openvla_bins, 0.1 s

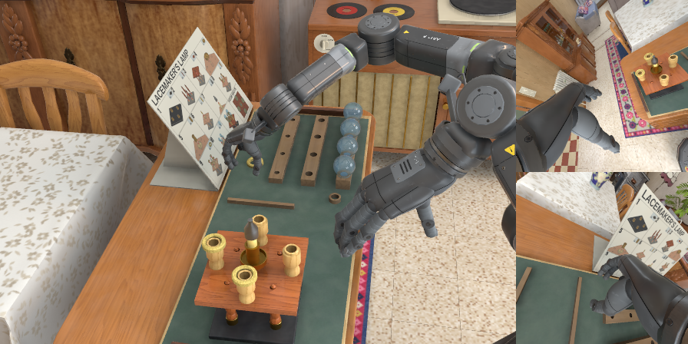R -34 -13 1446, 6 79 61, -83 -29 47, 50, tips 15 14 125, 24 79 125, 7 79 125, -10 40 66, -21 40 60. L 172 81 797, 6 79 61, 100 -7 0, 96, tips 15 12 123, 21 -106 124, 4 -106 125, -13 -107 122, -28 -104 102. Base. Camera 994, -6 -79 -61

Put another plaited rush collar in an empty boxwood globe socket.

131 122 146 128 135 133 134 128 128 128 128 128 128 128 128 128 128 128 128 128 128 128 128 128 128 128 128 128 255 128 128 128 128 128 128 128 128 128 128 128 128 128 128 128 128 128 128
